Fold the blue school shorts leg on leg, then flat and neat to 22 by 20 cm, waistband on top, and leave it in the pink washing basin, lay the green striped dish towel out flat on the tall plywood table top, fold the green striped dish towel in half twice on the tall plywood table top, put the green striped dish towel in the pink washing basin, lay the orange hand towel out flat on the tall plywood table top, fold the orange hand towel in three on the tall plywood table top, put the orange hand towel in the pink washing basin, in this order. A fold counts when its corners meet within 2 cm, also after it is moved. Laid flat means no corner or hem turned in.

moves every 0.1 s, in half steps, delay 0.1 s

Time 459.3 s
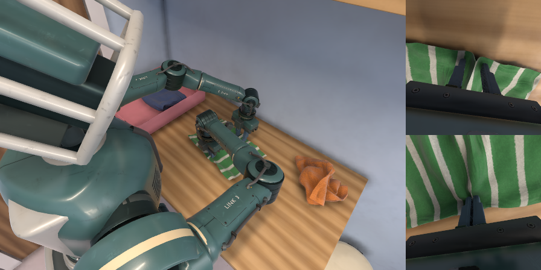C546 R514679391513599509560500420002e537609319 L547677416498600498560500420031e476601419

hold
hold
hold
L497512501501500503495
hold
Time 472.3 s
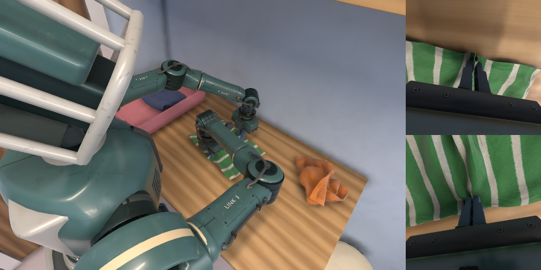C546 R514679391513599509560500420002e537609319 L547677416498600498560500420006e476601419

L498510499501500503507
L499510497
L500508496499500502505
L500508496
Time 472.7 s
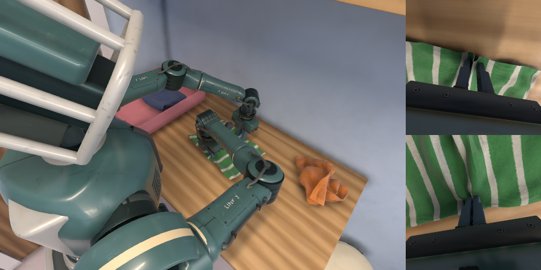C546 R514679391513599509560500420002e537609319 L547677416498600499560500420019e476601419

L500508496499500502505
L501508494
L502506497500500500506
L502506497
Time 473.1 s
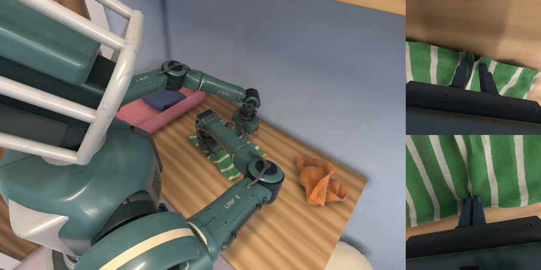C546 R514679391513599509560500420002e537609319 L547677415497600498560500420029e476601419

L502508497499500502504
hold
L500506496502500501504
L500506496
